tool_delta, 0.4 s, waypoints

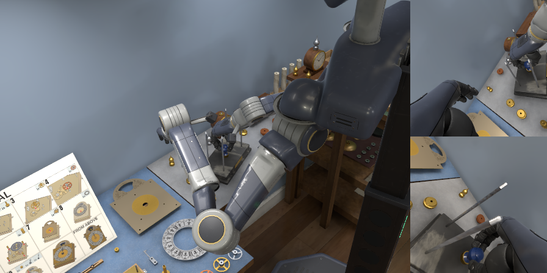R 4 990 1137, 7 99 12, -88 0 48, 18, tips 15 30 124, 23 63 125, 6 64 125, -10 43 56, -22 42 51. L -132 839 956, 0 100 0, 25 0 -97, 96, tips 15 12 123, 21 -106 124, 4 -106 125, -13 -107 122, -28 -104 102. Base. Camera 1889, -4 63 77, 100 7 0

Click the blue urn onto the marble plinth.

R501500507500500500486t502525490i498488496m500487495r500500500l501499501 L500500500500500500500 B500500500
